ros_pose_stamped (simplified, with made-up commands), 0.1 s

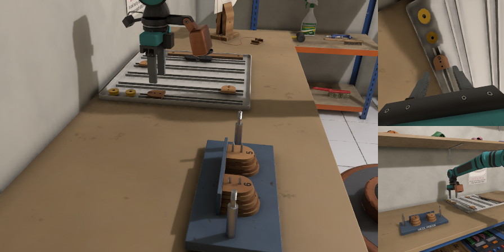R 836 92 875, 0 1 -100, -8 -100 -1, 56. Camera 589 957 1213, 16 -86 -48, -98 -18 1
pose: {position: {x: 0.8364, y: 0.0916, z: 0.8752}, orientation: {x: -0.999, y: 0.042, z: 0.001, w: 0.003}}
gripper: {position: 0.0560}

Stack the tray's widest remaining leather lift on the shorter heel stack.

pose: {position: {x: 0.8387, y: 0.0881, z: 0.8598}, orientation: {x: -0.999, y: 0.034, z: -0.001, w: 0.000}}
